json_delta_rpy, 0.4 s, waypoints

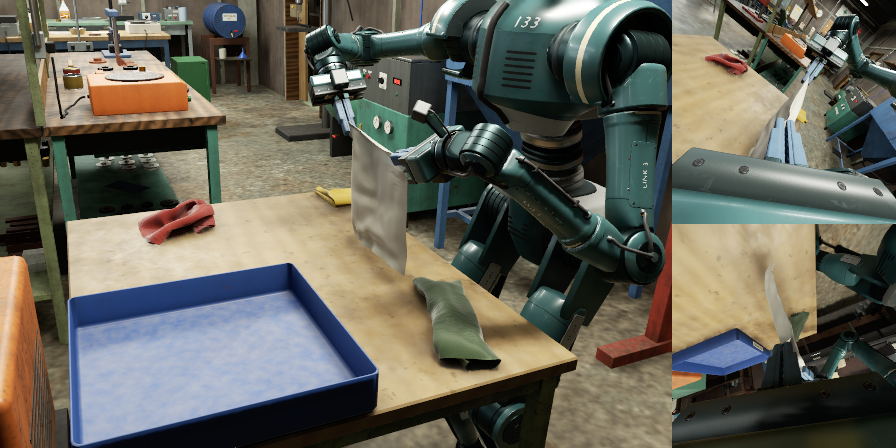R 359 -158 240, -1 67 -74, -99 11 11, 2. L 361 62 235, 13 -95 -29, -90 -23 36, 2. Base. Camera 873 958 518, -37 -85 -37, -92 40 2

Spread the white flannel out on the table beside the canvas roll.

{"right": {"position": {"x": 43.6, "y": -0.1, "z": -37.0}, "rotation": {"roll": -0.6, "pitch": 6.1, "yaw": -7.0}, "grip": 0.04}, "left": {"position": {"x": 42.7, "y": -0.7, "z": -36.6}, "rotation": {"roll": 1.1, "pitch": 10.2, "yaw": 4.0}, "grip": 0.04}, "base": {"forward": 0.2, "left": 0.0, "turn_left": 0.0}}
